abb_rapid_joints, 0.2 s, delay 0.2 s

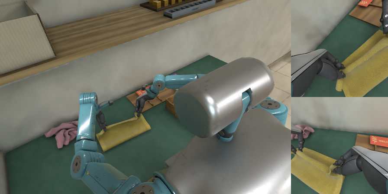R joints 84 25 -83 76 85 -54 68, 583 -14 59, -36 61 -70, 89 1 -45, 0, tips 16 39 126, 27 48 125, 3 47 124. L joints 72 20 -44 66 48 -97 24, 601 184 60, -45 -1 -89, -89 10 45, 0, tips 13 -36 125, 25 -47 125, 4 -50 126. Torso joints 252. Base. Camera -37 298 794, 64 -38 -66, -55 -83 -6
T_ROB_R: MoveAbsJ [84.5,25.1,-83.0,76.2,85.0,-54.2,67.8], vmax, fine, tool0;
T_ROB_R: g_MoveTo 0.0;
T_ROB_R: Set_thumb [15.9,38.7,125.6];
T_ROB_R: Set_index [26.9,48.5,125.1];
T_ROB_R: Set_middle [3.1,47.1,124.3];
T_ROB_L: MoveAbsJ [72.4,19.6,-44.1,65.9,48.3,-97.1,24.0], vmax, fine, tool0;
T_ROB_L: g_MoveTo 0.0;
T_ROB_L: Set_thumb [13.2,-35.7,125.2];
T_ROB_L: Set_index [24.9,-47.1,124.7];
T_ROB_L: Set_middle [4.1,-49.9,125.8];
Set_torso [252.0];
Set_base [0.0,0.0,0.0];

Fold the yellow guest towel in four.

T_ROB_R: MoveAbsJ [83.5,21.4,-83.1,67.2,89.3,-55.3,61.9], vmax, fine, tool0;
T_ROB_R: g_MoveTo 0.4;
T_ROB_R: Set_thumb [17.4,63.6,115.3];
T_ROB_R: Set_index [19.2,35.4,119.2];
T_ROB_R: Set_middle [4.7,42.5,122.1];
T_ROB_L: MoveAbsJ [74.6,15.6,-45.4,54.6,47.7,-94.3,20.1], vmax, fine, tool0;
T_ROB_L: Set_thumb [17.2,-59.5,116.5];
T_ROB_L: Set_index [19.2,-35.2,119.1];
T_ROB_L: Set_middle [4.2,-42.2,121.7];
Set_base [0.0,-0.1,0.0];
